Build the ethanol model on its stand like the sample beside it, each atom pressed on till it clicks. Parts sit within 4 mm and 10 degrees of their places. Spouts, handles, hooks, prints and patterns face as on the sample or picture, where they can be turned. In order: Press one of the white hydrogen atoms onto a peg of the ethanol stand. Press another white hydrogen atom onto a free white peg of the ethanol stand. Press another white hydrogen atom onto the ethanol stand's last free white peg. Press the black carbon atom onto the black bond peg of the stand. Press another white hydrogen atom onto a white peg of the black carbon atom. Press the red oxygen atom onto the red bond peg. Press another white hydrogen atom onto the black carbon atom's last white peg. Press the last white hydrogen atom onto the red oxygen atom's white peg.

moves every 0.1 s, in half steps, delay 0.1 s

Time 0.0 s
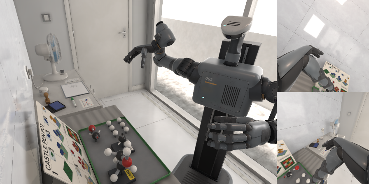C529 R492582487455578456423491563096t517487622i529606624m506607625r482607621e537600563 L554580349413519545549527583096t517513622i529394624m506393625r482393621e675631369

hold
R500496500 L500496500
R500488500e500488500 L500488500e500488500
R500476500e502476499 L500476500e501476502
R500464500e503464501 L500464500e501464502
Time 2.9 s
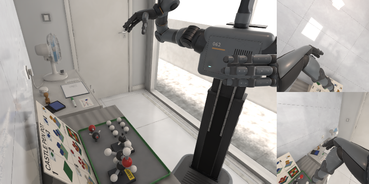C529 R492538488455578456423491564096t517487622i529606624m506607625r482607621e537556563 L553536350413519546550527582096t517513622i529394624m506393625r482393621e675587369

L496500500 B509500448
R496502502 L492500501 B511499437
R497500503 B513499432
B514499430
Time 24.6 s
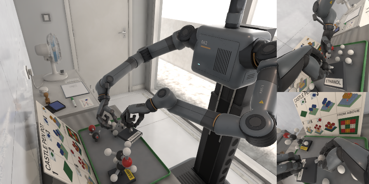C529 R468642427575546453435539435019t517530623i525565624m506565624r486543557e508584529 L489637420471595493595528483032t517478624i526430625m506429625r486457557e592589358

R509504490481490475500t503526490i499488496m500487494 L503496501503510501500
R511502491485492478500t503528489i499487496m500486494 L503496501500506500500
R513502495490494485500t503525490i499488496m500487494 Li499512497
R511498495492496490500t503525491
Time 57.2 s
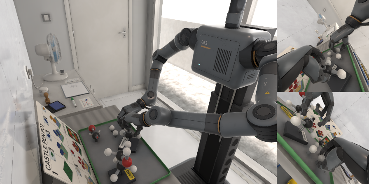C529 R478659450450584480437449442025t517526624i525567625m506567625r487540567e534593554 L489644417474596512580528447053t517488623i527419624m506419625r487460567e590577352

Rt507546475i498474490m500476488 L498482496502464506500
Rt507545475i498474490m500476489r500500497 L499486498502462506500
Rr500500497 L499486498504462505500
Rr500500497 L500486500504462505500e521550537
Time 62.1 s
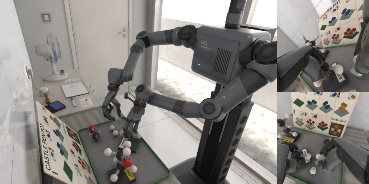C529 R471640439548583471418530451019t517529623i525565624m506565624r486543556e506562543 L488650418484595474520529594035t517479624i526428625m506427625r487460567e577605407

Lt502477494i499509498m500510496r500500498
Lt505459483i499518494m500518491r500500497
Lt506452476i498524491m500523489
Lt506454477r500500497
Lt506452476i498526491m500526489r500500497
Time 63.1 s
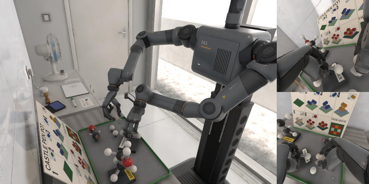C529 R471640439548583471418530451019t517529623i525565624m506565624r486543556e506562543 L488650418484595475520528594031t517476623i526430624m506428624r487460560e577605407

R500500500 L500474500500516500500t503471490i499515496m500516494e496492458
L501476502500526500500t503474492i499514497m500515495e499490444
L503478501500532500500t503476493i499512497m500513495r500499499e508496441
L502478499500536500500t503477494r500498499e517498441
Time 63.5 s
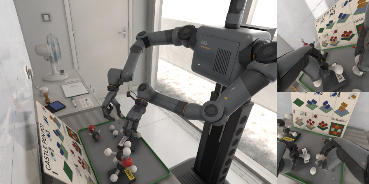C529 R471640439548583471418530451019t517529623i525565624m506565624r486543556e506562543 L488647418482596477531528591031t516477623i526430625m506428625r487459557e577604399

R502498499 L501482497500538500500i499511497m500512496e520498442
L501484497500538500500e522494443
L502484499500540500500t503474492i499511497m500513496e526496448
L502484499501540502500t503471490i499513496m500514495e529498454
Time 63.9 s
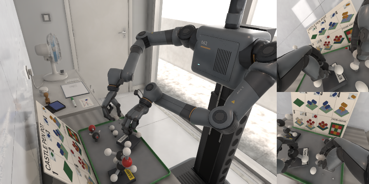C529 R471640439548583471418530451019t517529623i525565624m506565624r486543556e506562543 L487644417477596483555528579032t516478624i526431625m506429625r486457556e581603387

L502486499501538502500t503469489i499514496m500515494e528494452
R502498499 L501486497500538500500t504467489i499515496m500516494e523486450
R506494489500502496500 L501486497500538500500t504466488i499516496m500517494e521482451
R509490479500502489500 L501484497500538500500e521478451
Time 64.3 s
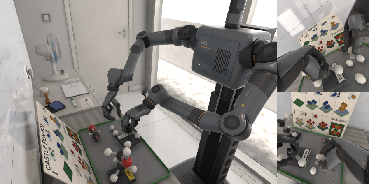C529 R471640439548583471418530451019t517529623i525565624m506565624r486543556e506562543 L487641417473596491576528559031t516477623i526431625m506429625r486457556e587602376

R508488471497504482500 L504486498500538500500t504468489i499515496m500516494e519476451
R506488467496504474500e484502470 L504484498501538502500t504470490i499514496m500515494e518472454
R502492469496504469500 L504484498502538499500t503472491i499512496m500514495
R499494472493506466500 L503484497502538499500t503474492m500513495
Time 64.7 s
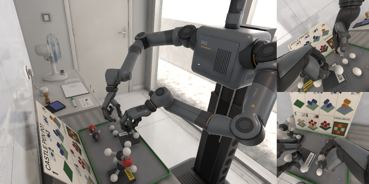C529 R473637433558575469422541452019t517529623i525565624m506565624r486543556e503563538 L487639417471596499589528535031t516477624i526431625m506429625r486457556e591597366

R497498477492506464500 L504484498500538500500i499511497
R497498482493504466500 L504482498500538500500
R496500484493504466500 L506480500502540499500t503472491i499512497e506454461
R497502488492504464500 L508478499502538499500m500514495e502450462
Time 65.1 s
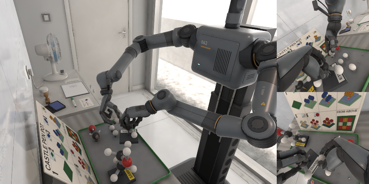C529 R473636427574557464433557452019t517529623i525565624m506565624r486543556e501567531 L488636417472596507596527508032t516478624i526431624m506429625r486457556e594590358

R499502487490504465500 L509478501500534500500e500450468
R502500488491504467500 L512478502500530500500e500454474
R503500490492502471500 L514480503500522500500e499462481
R506500493493502477500 L512482504500516500500e500470485
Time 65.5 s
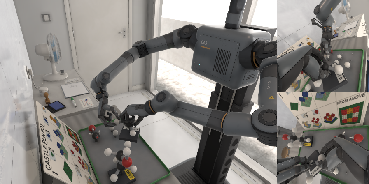C529 R473635424585533459449570450019t517529623i525565624m506565624r486543556e501573523 L490632418475596515595527483032t516478624i526431624m506429625r486457556e594580351

R510498494495502483500 L510484503e500478489
R511498495497502488500 L510488503500504500500
R509496496500500494500 L507492501
R510496498
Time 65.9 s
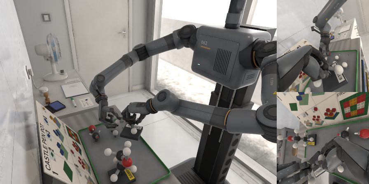C529 R474635423588519457459575448019t517529623i525565624m506565624r486543556e501576520 L492629418477596517593527476032t516478624i526431624m506429625r486457556e595575349

R507496497499500498500
hold
hold
R501500502
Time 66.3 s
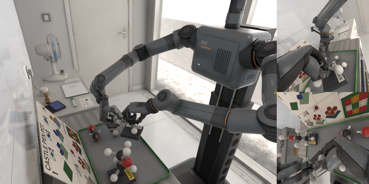C529 R475634422589517457460575447019t517529623i525565624m506565624r486543556e501577520 L492629418477596517593527476032t516478624i526431624m506429625r486457556e595575348

hold
hold
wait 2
L503494501
R504498500 L503494503
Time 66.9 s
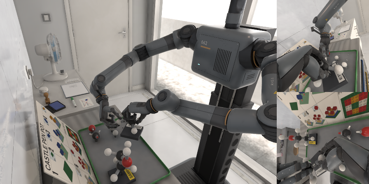C529 R475634422589517457460575447019t517529623i525565624m506565624r486543556e501577520 L492629418477596517593527476032t516478624i526431624m506429625r486457556e595575348

hold
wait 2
R500500500
hold
hold
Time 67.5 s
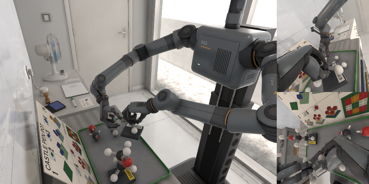C529 R476634422589517457460575447019t517529623i525565624m506565624r486543556e501577520 L492629419477596517593527476032t516478624i526431624m506429625r486457556e595575348

hold
R503500501501502502500
R505502502501504502500
R509500501503504501500
R510496498
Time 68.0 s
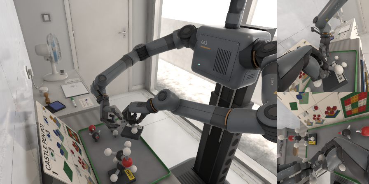C529 R476635422588518456459575448019t517529623i525565624m506565624r486543556e501577521 L492629419477596517593527476032t516478624i526431624m506429625r486457556e595575348

R512494497
R514496497
R514496497
R510496498
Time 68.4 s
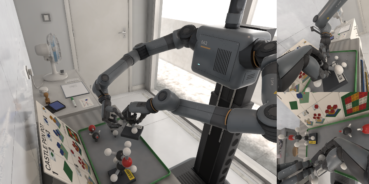C529 R478634422588519455458576449019t517529623i525565624m506565624r486543556e502576523 L492629419477596517593527476032t516478624i526431624m506429625r486457556e595575348

hold
hold
hold
hold
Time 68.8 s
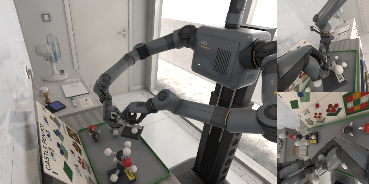C529 R480634422588519456458576449019t517529623i525565624m506565624r486543556e502576524 L492629419477596517593527476032t516478624i526431624m506429625r486457556e595575348

hold
R506496500t505538482i498478491m500481491 L500496500t506460483i499519494m500520491r500500501
R512494497t507544477i498475489m500478489 L496498502t508451475i498524491m500525488
R517494495t507546475i498472488m500475488 L494498502i498525491
R527492491 L493498503t508448473i498526491m500527488
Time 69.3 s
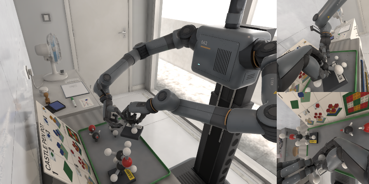C529 R480633421587519455458575450018t516530623i525565624m506565624r486543556e502575524 L492629419477596517593527476031t516477624i526431624m506430624r486457557e594575349

R532490489 L490500502m500525489r500500499
R536490488t508546473i498473489m500474487 L488500503i498521492m500522490
R538490487 L487502501t508443472i498521491m500521490
R538490487 L487502501
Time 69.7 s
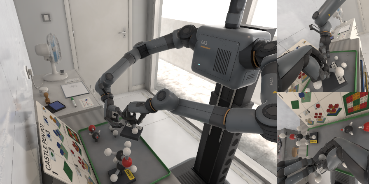C529 R481632421587520454456575451018t515532622i525566625m506567624r486543556e502574526 L492629419477596517593526476031t516483624i525438623m506436623r486457556e594575349

R537492485
R533494486496496495500
R528496489 L490500497
R519498492 L493498499
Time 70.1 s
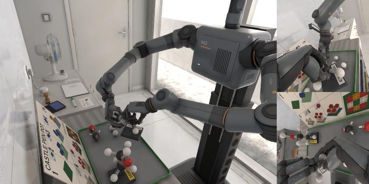C529 R482632421586521453455575451017t514533622i525567625m506568624r486543556e502574527 L492629419478596517594526476031t515486624i525440622m506438622r486457556e593575349

R509502496 L497498497
R497504499 L500496496
R494506502 L503496497
R493504503 L504494498t508444473i498522490m500523488
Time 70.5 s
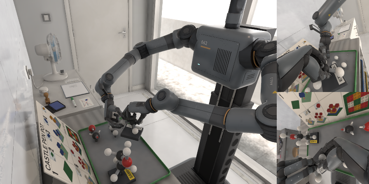C529 R481633421587519454457575450017t514532622i525566625m506567624r486543556e502575525 L492629419477596516593526476030t515482624i525437623m506435623r486457556e594575349

R495502504 Lt508447474i498525489m500526487
hold
hold
L504494498
